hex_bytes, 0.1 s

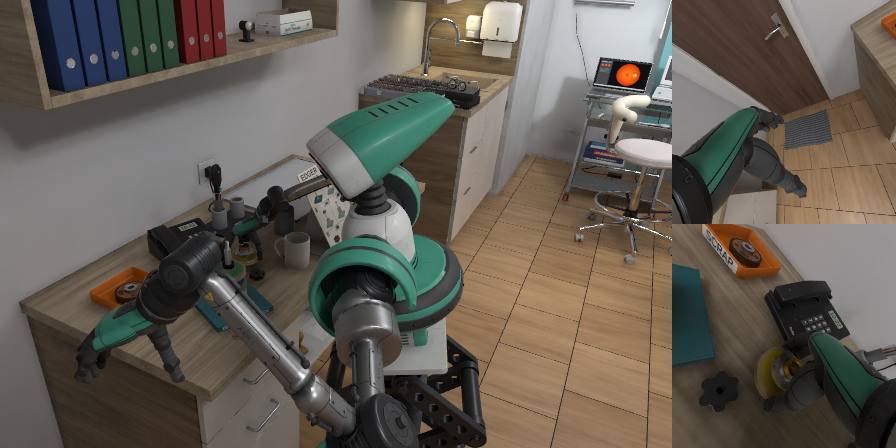R -260 874 1469, -1 100 -1, -99 -1 14, 82, tips 16 -1 125, 24 95 126, 6 96 125, -10 41 58, -21 40 52. L -264 541 588, 0 100 0, 99 0 -15, 96, tips 15 12 123, 21 -106 124, 4 -106 125, -13 -107 122, -28 -104 102. Base. Camera 914, 1 46 89, 100 -3 0

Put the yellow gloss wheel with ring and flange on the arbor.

8857F47108018027B34DF7F57F380C800800800800800800800800800800800800800800800800800800000800800800800800800800800800800800800800800800800800800
